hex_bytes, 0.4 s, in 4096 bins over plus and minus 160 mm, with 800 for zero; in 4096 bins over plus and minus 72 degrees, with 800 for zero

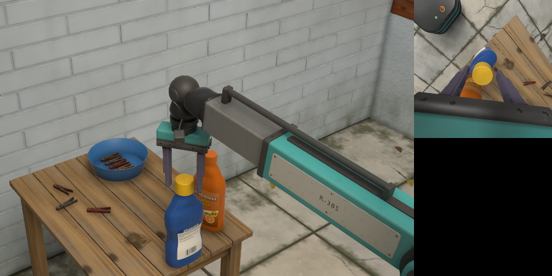R -35 916 1276, 0 100 1, -97 0 25, 70. Camera 1887, 1 52 85, 100 -3 0

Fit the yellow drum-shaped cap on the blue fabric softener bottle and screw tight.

7FD7F16AB7FF80A800C35
